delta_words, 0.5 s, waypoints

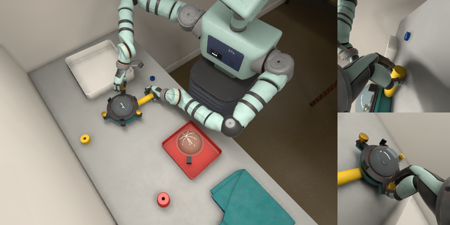R -230 891 631, 1 100 1, -55 1 -83, 18, tips 13 24 104, 18 55 105, 3 55 105. L -93 956 623, -54 84 -1, 56 35 -75, 25, tips 11 -20 104, 17 -58 105, 2 -58 105. Base. Camera 979, 1 88 48, 100 -1 0

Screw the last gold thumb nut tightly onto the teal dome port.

R left 3 near 1 cw 61 tipleft 1 close 15t501514496i499490497m501493497 L right 0 tipaway 0 close 15t510449464i499538477m503525487 B500500500
